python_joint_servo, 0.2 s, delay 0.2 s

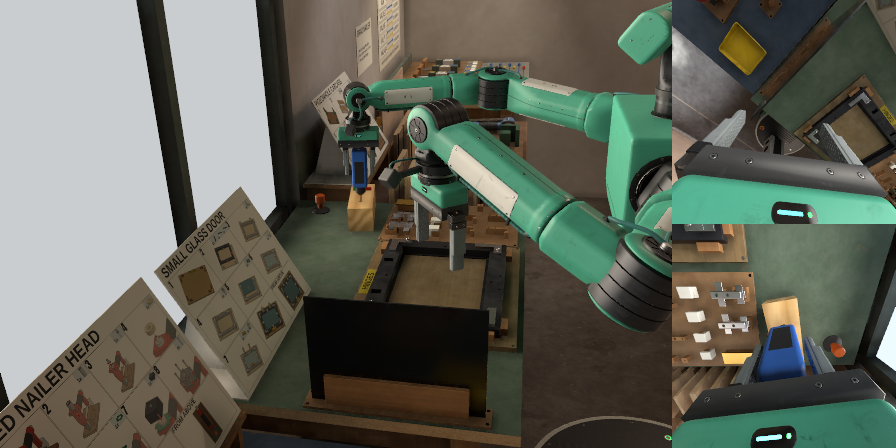R joints 97 34 -99 53 -83 89 -81, 774 -357 153, 1 0 -100, 98 17 1, 59. L joints 118 74 -91 111 -72 111 -106, 462 421 308, -1 0 -100, 56 -83 0, 110. Torso joints 572. Base. Camera 342 1461 821, 25 -88 -41, -97 -25 -6
right.servo_j([1.699, 0.593, -1.720, 0.928, -1.446, 1.559, -1.419])
right.gripper.move(0.059)
left.servo_j([2.054, 1.290, -1.584, 1.941, -1.264, 1.940, -1.844])
left.gripper.move(0.110)
torso.move(0.572)
base.move(0.000, 0.000, 0.000)

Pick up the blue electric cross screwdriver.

right.servo_j([1.699, 0.593, -1.719, 0.927, -1.444, 1.560, -1.419])
right.gripper.move(0.032)
